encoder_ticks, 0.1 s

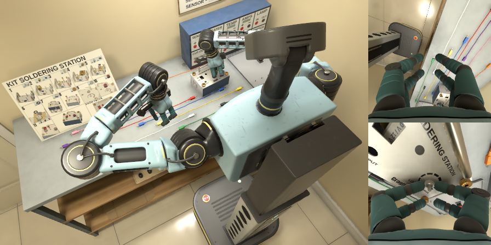R joints 81 20 -90 73 77 -103 83, 514 -147 73, -12 -31 -94, 86 -50 5, 14, tips 19 -15 109, 19 15 109, -19 15 109, -19 -14 109. L joints 141 77 -121 143 -68 94 84, 295 240 221, 0 0 -100, 94 34 0, 21, tips 18 18 131, 19 -19 131, -19 -19 131, -19 19 131. Torso joints 668. Base. Camera -211 353 963, 51 -20 -84, -43 -90 -5
2968,2276,1025,2875,2927,872,2995,14,19,-15,109,19,15,109,-19,15,109,-19,-14,109,3654,2928,674,3676,1271,3114,2998,21,18,18,131,19,-19,131,-19,-19,131,-19,19,131,668,0,0,2048

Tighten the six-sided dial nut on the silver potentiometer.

2995,2364,970,3079,2802,981,2727,13,19,-15,109,19,16,108,-19,15,109,-19,-14,109,3654,2927,674,3676,1271,3113,2999,21,19,18,131,19,-19,131,-19,-18,131,-19,19,131,668,0,0,2048
